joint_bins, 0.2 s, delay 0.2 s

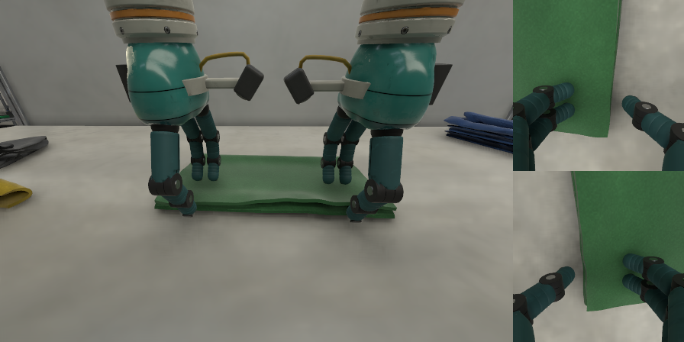R joints 97 58 -69 135 76 -93 101, 382 -109 832, 15 -1 -99, 99 -5 16, 48, tips 0 -33 146, 12 32 147, -12 32 147. L joints 111 55 -82 131 -100 81 -82, 389 75 834, 15 -2 -99, -99 6 -15, 48, tips 0 33 145, 12 -32 146, -12 -32 147. Torso joints 390. Base. Head 0 25. Camera 189 0 947, 91 0 -42, 0 -100 0

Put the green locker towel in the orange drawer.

127 128 127 128 127 128 128 97 128 128 128 128 128 128 128 128 128 127 128 127 128 127 128 128 96 128 128 128 128 128 128 128 128 128 128 128 128 128 128 128
